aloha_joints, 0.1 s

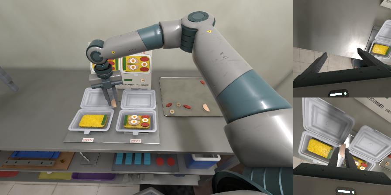R joints 106 14 -104 96 -76 78 81, 580 4 918, 0 0 -100, -4 -100 0, 24. L joints 112 52 -97 81 102 -102 29, 646 428 1052, 0 0 -100, 0 -100 0, 128. Torso joints 618. Base. Head -19 44. Camera 134 -25 1347, 68 -24 -69, -32 -95 0
[1.953, 0.912, -1.693, 1.413, 1.772, -1.784, 0.510, 1.00, 1.844, 0.253, -1.821, 1.684, -1.325, 1.369, 1.417, 0.19, 0.618, 0.000, 0.000, 0.000, -0.330, 0.762]

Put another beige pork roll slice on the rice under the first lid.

[1.953, 0.912, -1.693, 1.414, 1.772, -1.783, 0.510, 1.00, 1.829, 0.092, -1.821, 1.597, -1.313, 1.344, 1.662, 0.18, 0.618, 0.000, 0.000, 0.000, -0.329, 0.762]
